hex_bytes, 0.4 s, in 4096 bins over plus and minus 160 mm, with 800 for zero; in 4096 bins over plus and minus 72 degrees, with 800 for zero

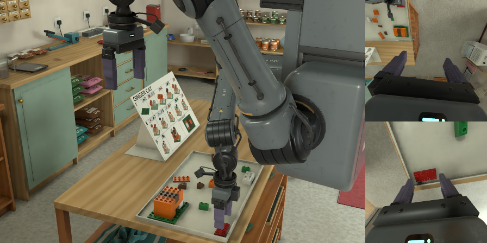R 129 780 1107, 0 100 0, 39 0 92, 65. L -136 298 991, 0 100 0, -53 0 -85, 94. Base. Camera 831, 0 38 92, 100 0 0

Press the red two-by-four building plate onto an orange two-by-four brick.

8018008798008007F14DD800800800800800800000800800800
